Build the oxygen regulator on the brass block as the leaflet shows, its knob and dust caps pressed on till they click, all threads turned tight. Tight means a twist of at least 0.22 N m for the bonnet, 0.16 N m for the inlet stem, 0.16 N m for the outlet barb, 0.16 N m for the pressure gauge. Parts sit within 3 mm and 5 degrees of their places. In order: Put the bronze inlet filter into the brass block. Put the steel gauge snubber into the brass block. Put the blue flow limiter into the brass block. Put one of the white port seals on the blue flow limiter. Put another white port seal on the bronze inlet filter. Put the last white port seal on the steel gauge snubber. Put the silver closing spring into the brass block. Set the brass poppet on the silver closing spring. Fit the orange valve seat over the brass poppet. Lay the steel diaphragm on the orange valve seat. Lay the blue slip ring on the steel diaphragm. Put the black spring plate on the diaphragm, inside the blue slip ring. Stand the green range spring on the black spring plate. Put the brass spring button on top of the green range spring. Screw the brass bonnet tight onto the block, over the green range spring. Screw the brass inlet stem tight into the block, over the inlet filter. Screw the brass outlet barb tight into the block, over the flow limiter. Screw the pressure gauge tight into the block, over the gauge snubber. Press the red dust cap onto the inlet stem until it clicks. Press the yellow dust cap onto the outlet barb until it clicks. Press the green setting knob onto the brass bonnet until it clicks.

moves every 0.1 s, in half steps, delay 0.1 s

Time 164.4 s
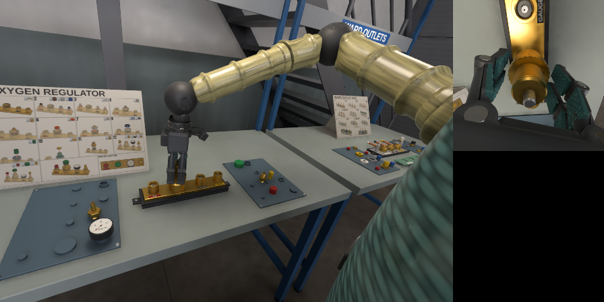C527 R475590385500600500510500401057e579486422

hold
R500500500500512500500e501504502
R500500500500534500500
R500502500500560500500e495492496
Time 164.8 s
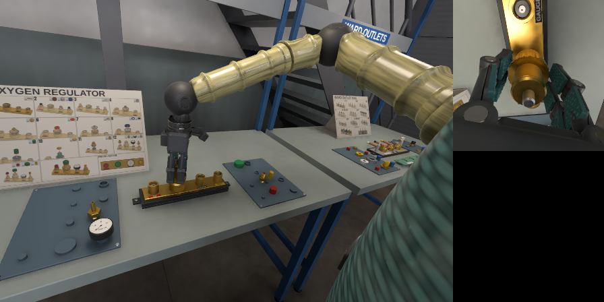C527 R475590385500600500504500400057e580486422

R500502500499584498500
R500502500499600498500e493482493
R500502500499604498500
R500502500499604498500e492480491
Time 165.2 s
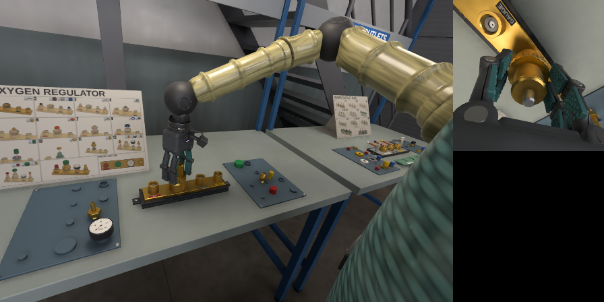C527 R475590385500600500443500418057e578483421

R500502500499606498500
R500500500499606498500e492480491
R500500500500606500500
R500500500500604500500e490474488
